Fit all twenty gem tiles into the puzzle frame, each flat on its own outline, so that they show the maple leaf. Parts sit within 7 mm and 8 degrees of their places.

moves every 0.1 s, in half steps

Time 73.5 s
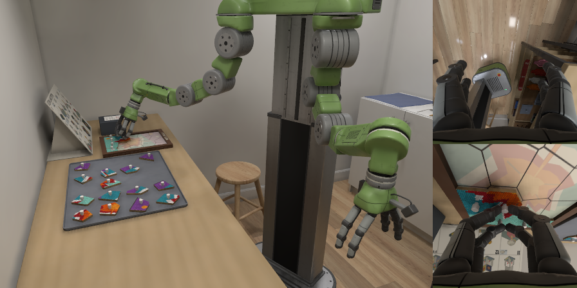C522 R382641634457587475553502415008t518488647i518512647m482508644r482493644e472584605 L590628411500600500409500459126t518574647i518426647m482426647r482574647e589585485

Rt500499500i500501500m500502500r500498500
Rt500498500i500502500m500503500r500497500
Rt500497500i500502500m500503500r500497500
Rt500496500i500503500m500503500r500496500
Rm500503501r500496501
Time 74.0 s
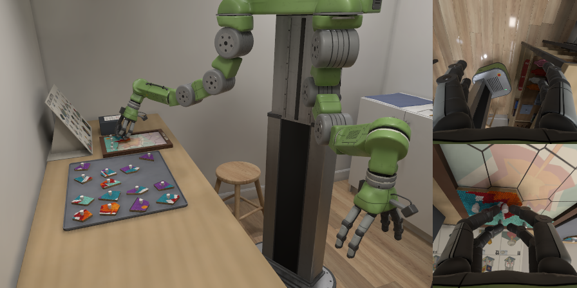C522 R382641634457587475553502415015t518484647i518515647m482511645r482490644e472584605 L590628411500600500409500459126t518574647i518426647m482426647r482574647e589585485

Rm500504502r500495502
Rm500504502r500496502
R504498499r500497501
Rm500502501r500498501
Ri500500499m500502500
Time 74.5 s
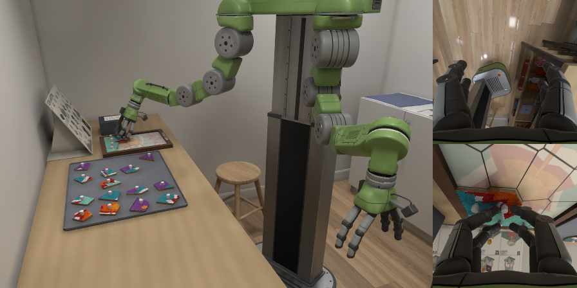C522 R382641634457587475553502415018t518483647i518517647m482516647r482484647e472584605 L590628411500600500409500459126t518574647i518426647m482426647r482574647e589585485

Rr500499500
Rr500499500
R502486499
R502468499
R506460483500498500500
R509462453498494501500
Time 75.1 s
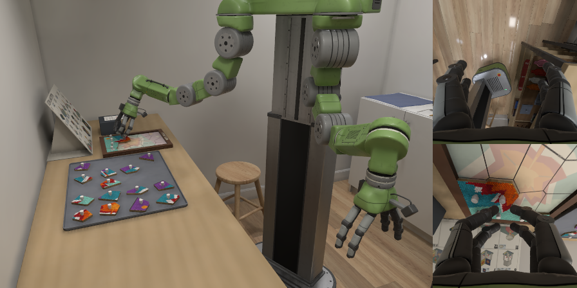C522 R383636631457587475553502415018t518483647i518517646m482517646r482483647e473584604 L590628411500600500409500459126t518574647i518426647m482426647r482574647e589585485

R513474419498492501500
R514482395500490500500
R517490381500490500500
R519494376498488501500
R520498373497488499500
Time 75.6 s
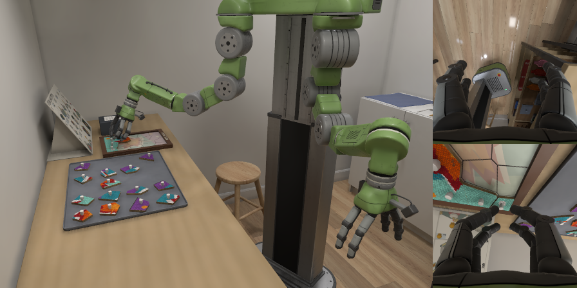C522 R386632603459587471561502420018t518483647i518517646m482517646r482483647e480590591 L590628411500600500409500459126t518574647i518426647m482426647r482574647e589585485

R519498371497488499500
R519498371497488499500
R519500371497488499500
R517500372498488501500
R517500372498488501500
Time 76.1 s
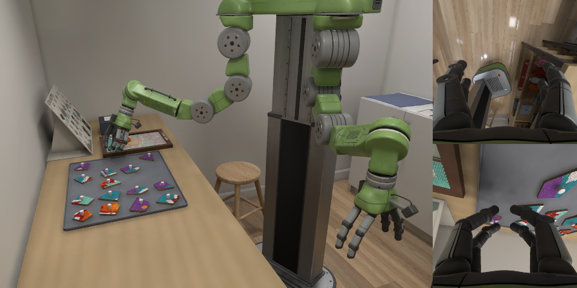C522 R391632569463587467568502427018t518483647i518517646m482517646r482483647e488594578 L590628411500600500409500459126t518574647i518426647m482426647r482574647e589585485

R518498374497490499500
R518498374497490499500
R519500376497488499500
R519504380498488501500
R515504393498490501500
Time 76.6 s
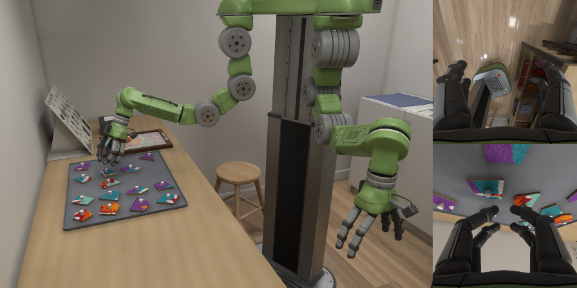C522 R395633539466587464574501433018t518483647i518517646m482517646r482483647e491595570 L591628411500600500409500459126t518574647i518426647m482426647r482574647e589585485

R513508409498492501500
R511510431497494499500
R508516451497494499500
R506514472
hold
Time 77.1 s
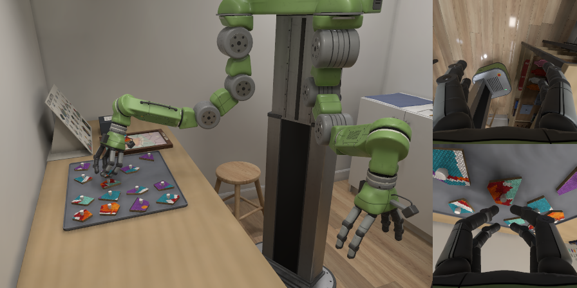C522 R398636522469587461578500437018t518483647i518517646m482517646r482483647e490596565 L591628410500600500409500459126t518574647i518426647m482426647r482574647e589585485

R502500499
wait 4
R499500503
hold
hold
R501498502
hold
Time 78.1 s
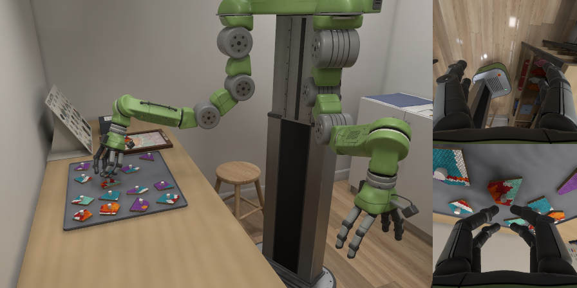C522 R397636522469587461578500437018t518483647i518517646m482517646r482483647e490596565 L591628411500600500409500459126t518574647i518426647m482426647r482574647e589585485

R501500502
R501512502
R501524502
R501528502
R501522502t500503500i500498500m500497500r500503500
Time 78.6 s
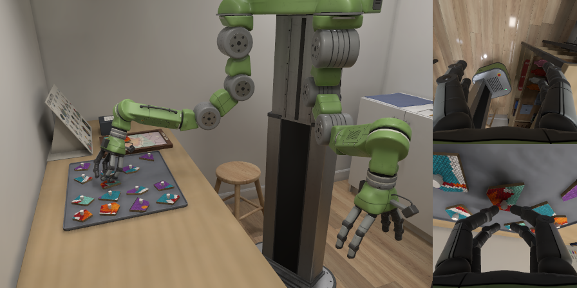C522 R397641522469587461578500437018t518483647i518517646m482517646r482483647e491597565 L591628411500600500409500459126t518574647i518426647m482426647r482574647e589585485

R501514502t500505500i500496500m500495500r500505500
R503508501t500505500r500505500
Rt500504500i500496500m500496500r500504500
Rt500503499i500496499m500496499r500504499
Rt500505498i500494498m500494498r500506498
